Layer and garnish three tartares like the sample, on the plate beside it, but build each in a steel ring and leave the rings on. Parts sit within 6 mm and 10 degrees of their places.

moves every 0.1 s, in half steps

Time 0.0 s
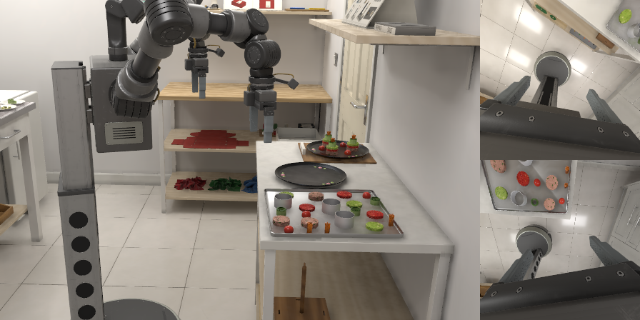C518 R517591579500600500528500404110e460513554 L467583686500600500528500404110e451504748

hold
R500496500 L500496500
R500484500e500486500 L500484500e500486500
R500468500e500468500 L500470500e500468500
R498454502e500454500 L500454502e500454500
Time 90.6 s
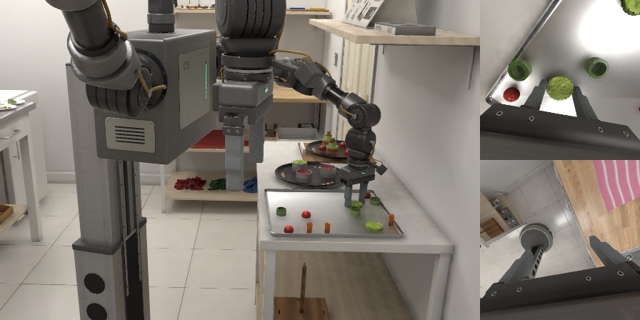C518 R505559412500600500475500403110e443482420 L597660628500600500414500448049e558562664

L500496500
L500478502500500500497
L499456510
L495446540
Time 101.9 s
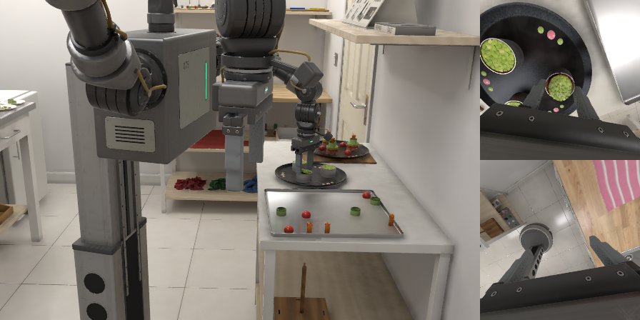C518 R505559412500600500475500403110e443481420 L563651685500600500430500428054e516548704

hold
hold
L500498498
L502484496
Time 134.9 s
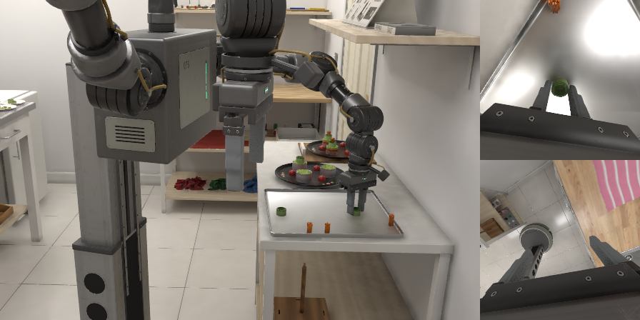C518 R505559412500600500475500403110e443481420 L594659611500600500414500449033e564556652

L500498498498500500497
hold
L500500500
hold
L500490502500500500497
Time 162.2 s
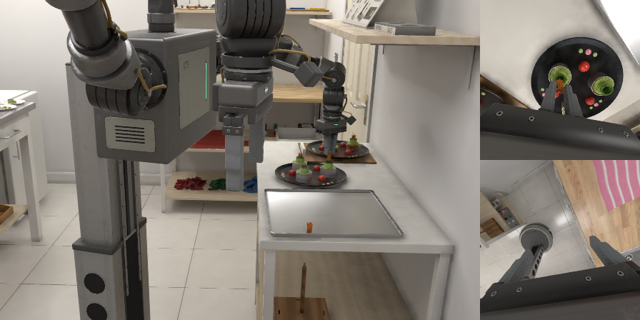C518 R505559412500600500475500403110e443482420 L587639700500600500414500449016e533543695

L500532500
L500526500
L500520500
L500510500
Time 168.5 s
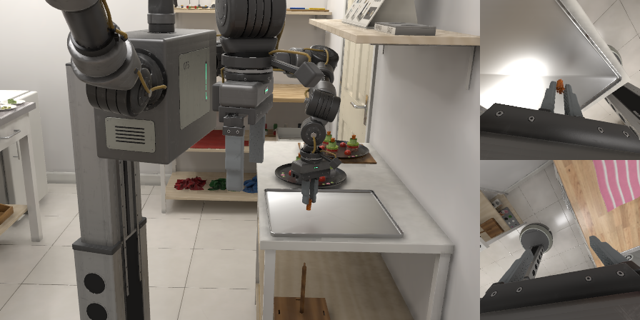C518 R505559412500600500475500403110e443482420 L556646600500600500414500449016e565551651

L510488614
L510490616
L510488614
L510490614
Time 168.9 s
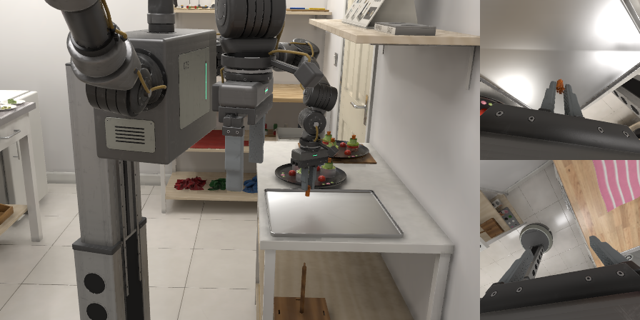C518 R505559412500600500474500403110e443482420 L558643623500600500414500449016e553547674

L510488616
L510488614
L510488614e416486576
L510490614e417488566
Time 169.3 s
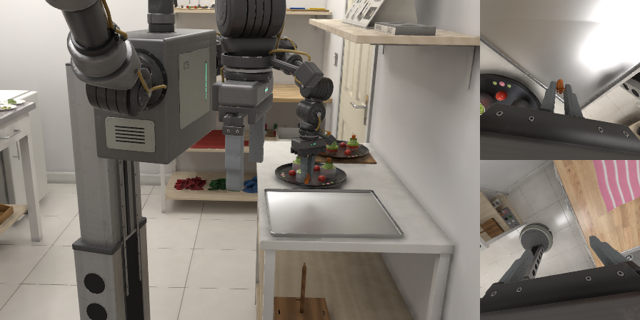C518 R505559412500600500475500403110e443482420 L559641642500600500414500449016e537545692

L510490614e418492558
L510488614e421496551
L510488614
L510490612
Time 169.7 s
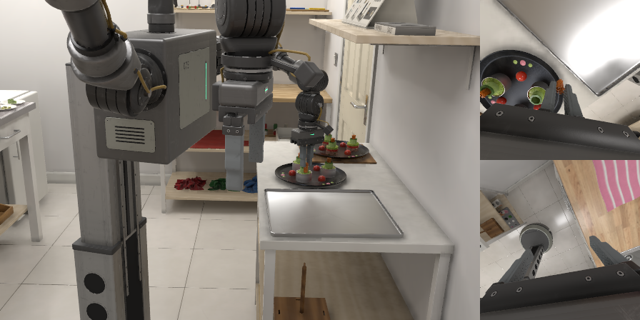C518 R505559412500600500475500403110e443482420 L561639668500600500414500449016e521544702

L508490602
L508492584
L507492561
L505496541
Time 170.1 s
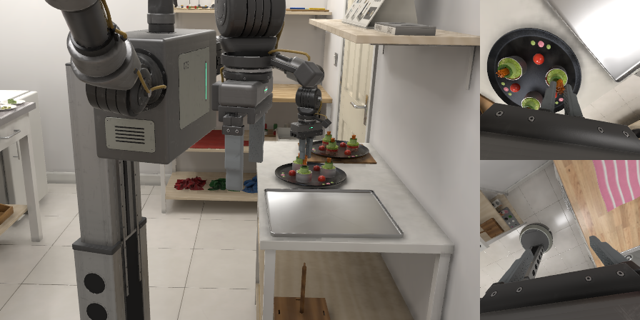C518 R505559412500600500475500403110e443482420 L563638683500600500414500449016e513545706

L503498523
hold
hold
hold
L500512498
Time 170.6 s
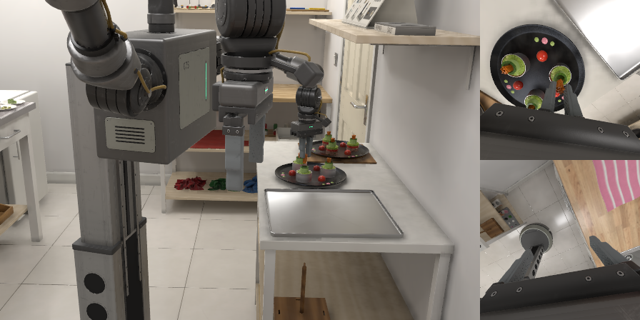C518 R505559412500600500475500403110e443482420 L563637685500600500414500449016e512545706

L500524500
L498534500
L498532500
L498526500
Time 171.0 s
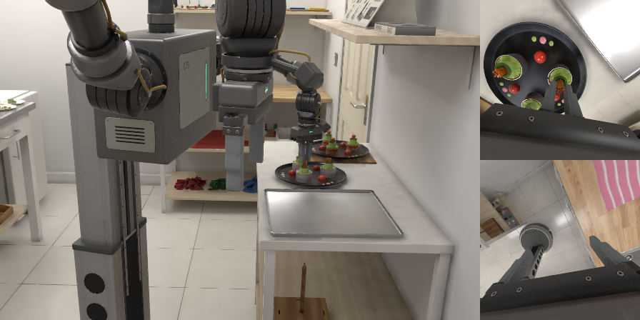C518 R505559412500600500475500403110e443482420 L563642685500600500414500449016e513546706

L500518500
L500510500
L500504500
hold
hold
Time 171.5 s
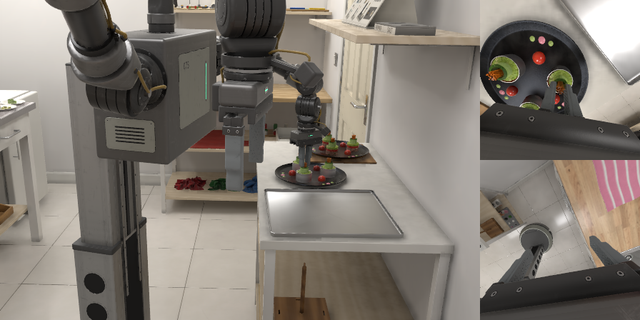C518 R505559412500600500475500403110e443482420 L563646685500600500414500449016e514546705

L500500500500500500510
L500500500500500500509
hold
hold
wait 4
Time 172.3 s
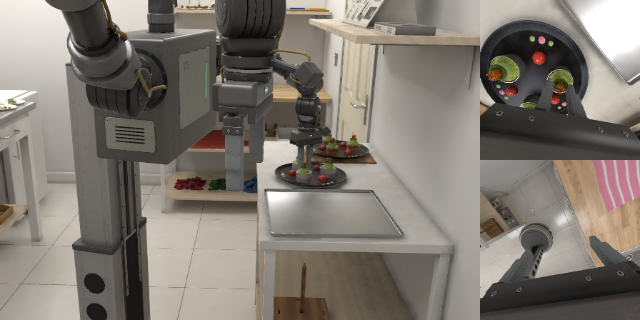C518 R505559412500600500475500403110e443482420 L563646685500600500414500449025e514546705

L500486500
L498464498
L500446484500500500540
L501442462500500500540
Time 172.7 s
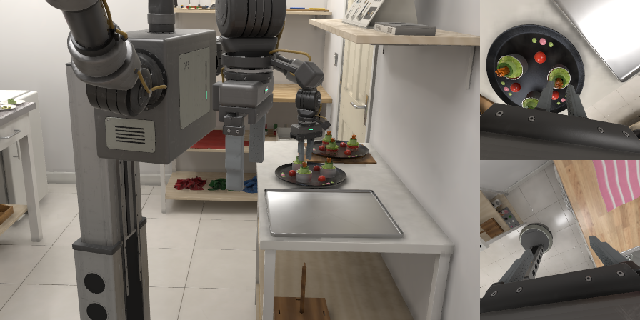C518 R505559412500600500475500403110e443482420 L563640684500600500414500449025e512545706

L502450450500500500540
L502466452500500500540
L502482468500500500539
hold
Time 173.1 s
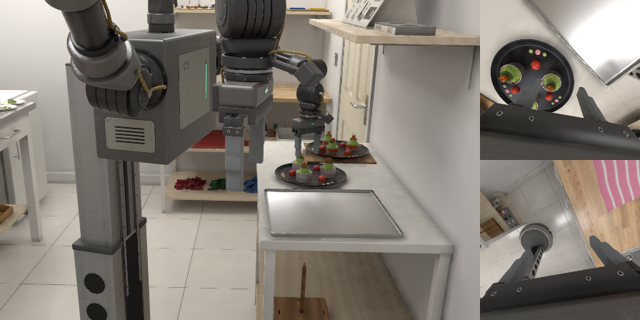C518 R505559412500600500475500403110e443482420 L563632675501600500414501449077e514544705

L498498498
hold
hold
hold
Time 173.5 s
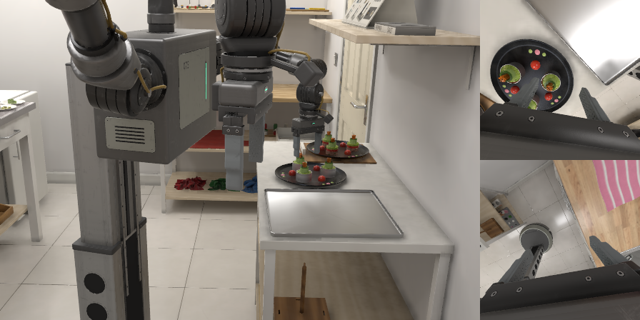C518 R505559412500600500475500403110e443482420 L563632675501600500414500449080e515544705

hold
hold
hold
L500500500
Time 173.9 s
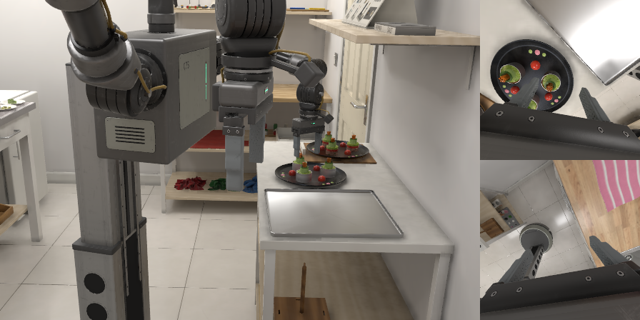C518 R505559412500600500475500403110e443482420 L563632675500600500414500449080e515544705

hold
hold
hold
hold
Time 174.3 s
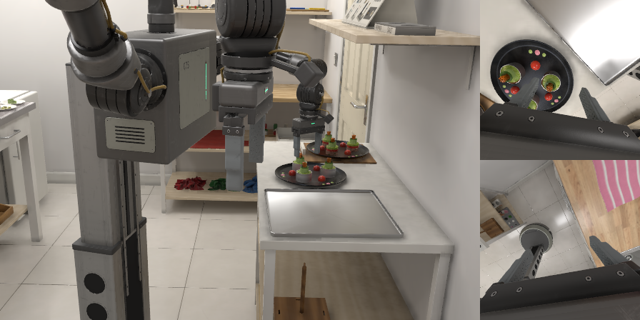C518 R505559412500600500475500403110e443482420 L563632675500600500414500449080e515544705

done
